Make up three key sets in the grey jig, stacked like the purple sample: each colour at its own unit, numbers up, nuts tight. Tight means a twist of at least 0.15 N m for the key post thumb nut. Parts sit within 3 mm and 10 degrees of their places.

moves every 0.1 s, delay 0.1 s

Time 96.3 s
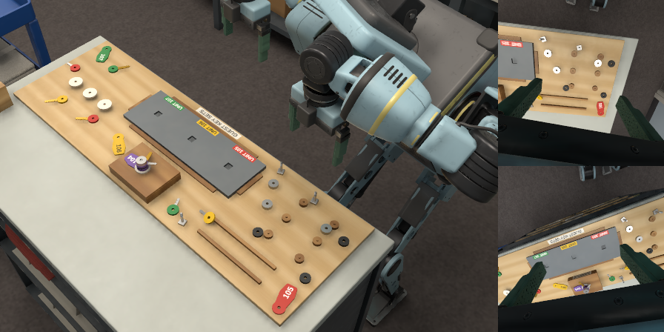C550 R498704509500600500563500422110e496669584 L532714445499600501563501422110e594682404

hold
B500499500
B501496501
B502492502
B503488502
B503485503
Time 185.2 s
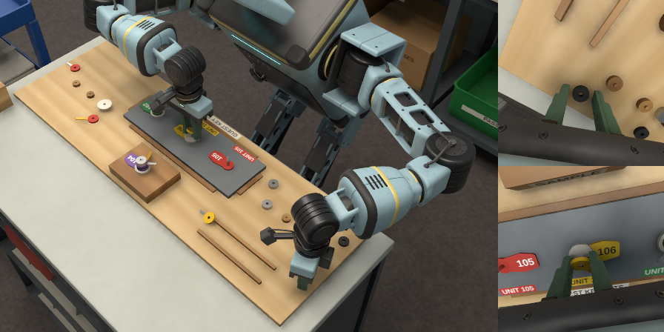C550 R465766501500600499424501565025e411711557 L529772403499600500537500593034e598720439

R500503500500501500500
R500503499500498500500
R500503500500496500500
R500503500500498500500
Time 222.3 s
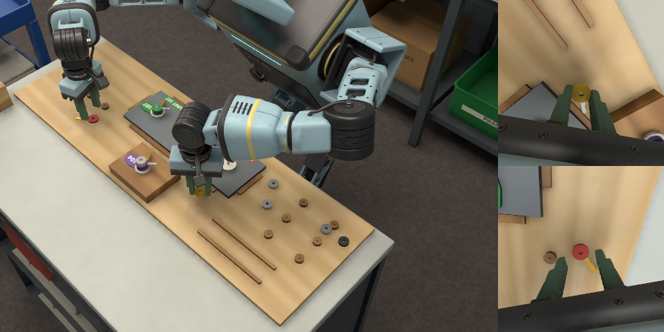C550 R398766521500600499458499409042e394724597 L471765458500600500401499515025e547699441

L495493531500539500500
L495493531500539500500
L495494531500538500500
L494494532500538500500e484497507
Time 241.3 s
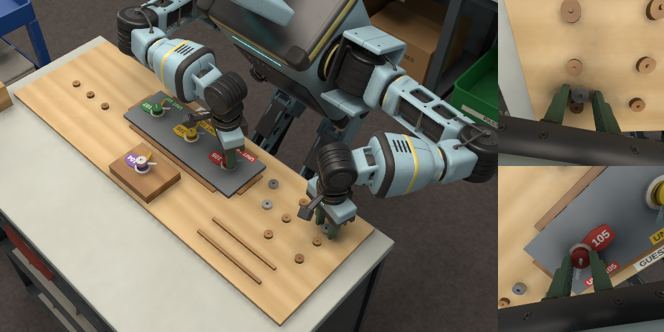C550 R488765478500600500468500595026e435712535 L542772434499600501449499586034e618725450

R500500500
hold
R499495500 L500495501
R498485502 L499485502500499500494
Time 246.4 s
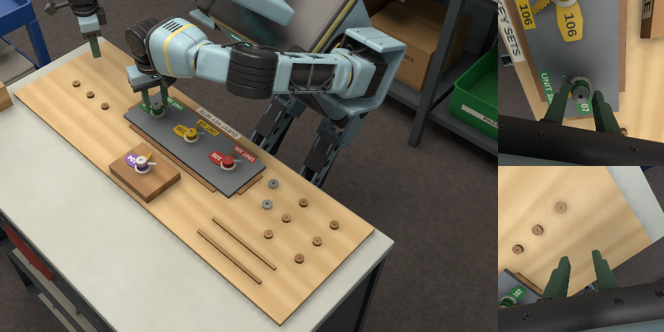C550 R397753566500600500468500595033e402721640 L440762524499600500409499459034e502694477

hold
L503495497
L507488493
L518489481
L531495468
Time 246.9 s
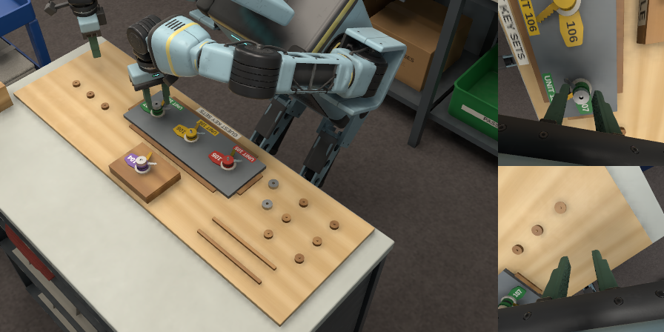C550 R397753566500600500468500595033e402721640 L443759522499600500409499459034e503693476

L540499458
L543500454
L544500453
L544500454500501499500
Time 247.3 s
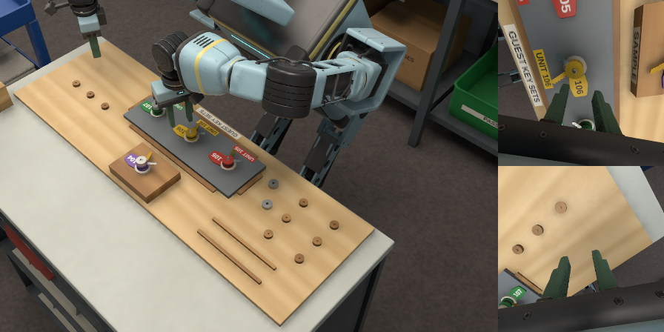C550 R397753566500600500468500595033e402721640 L460759504499600501409499459034e519690460

L545501454
L545501453e557504473
L544501453e559506477
L544501454e561511480
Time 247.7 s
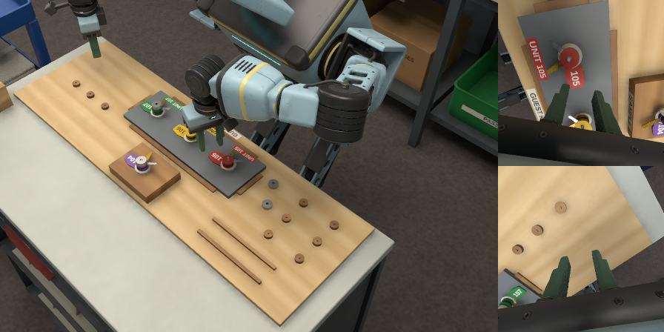C550 R397753566500600500468500595033e402721640 L479759483499600501409499459034e543692445

L544503454e559515485
L544505454500501499500e560521488
L542508456e554529491
L538510460
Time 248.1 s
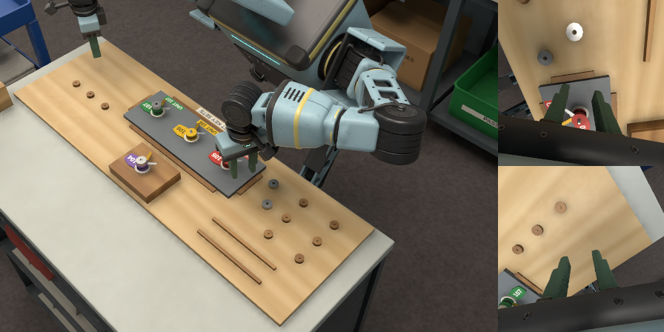C550 R397753566500600500468500595033e402721640 L498760463499600501408499460034e569698438

L529511469
L519510479
L510507490
L503503496
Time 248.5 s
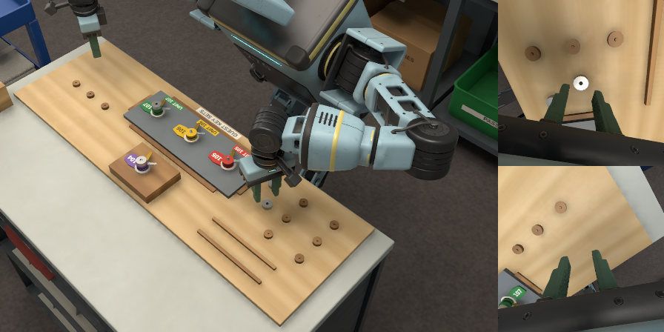C550 R397753566500600500468500595033e402721640 L509765452499600501408500460034e586708437

hold
hold
L499507500
L499513499
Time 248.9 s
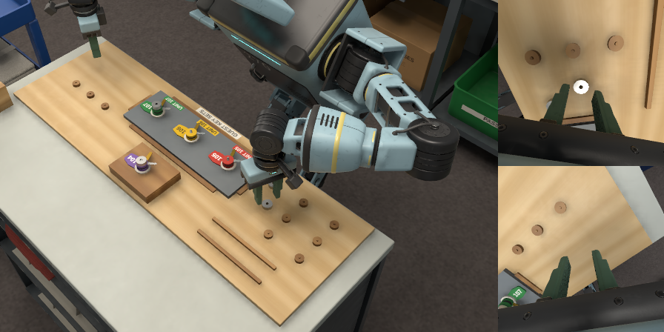C550 R397753566500600500468500595033e402721640 L510765451499600501408500460034e587709438

L499515499
L500513500
L500508501
hold
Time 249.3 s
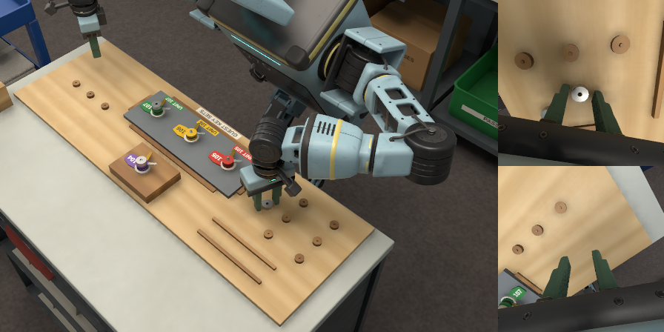C550 R397753566500600500468500595033e402721640 L509771451500600501408500460034e586711437

hold
L500500500
R500500500500499500500 L500500500500500500485
R503500497500491500500
R507500493500482500500 L500499500
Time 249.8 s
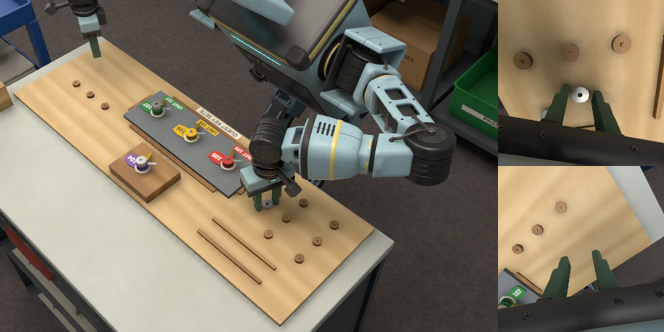C550 R397753566500600500466500594033e402721640 L509772451499600501408500460026e586711437

R511500489500472500500 L499492501
R514501487500464500500 L496484505500499500500
R516501485500460500500 L486481517500497500494e484484500
R516501485500459500500 L477481529500495500500e470479500
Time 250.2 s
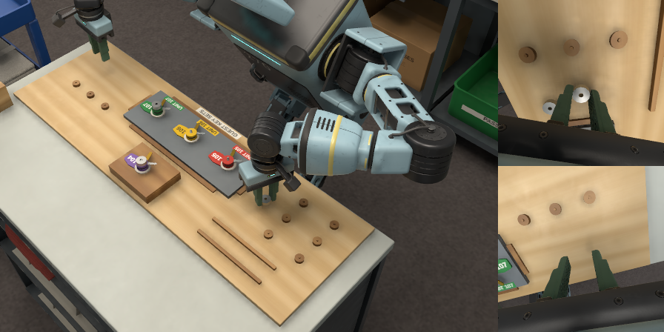C550 R402753561500600500428500569033e400721636 L508767453499600501409500459024e585710437

R515501485500459500500 L470480537500494500500e460476502
R515501485500459499500 L467480540500493500500
R516501485500458499500e496497483 L469485539500493500500
R516501485500458500500 L473492535500494501500
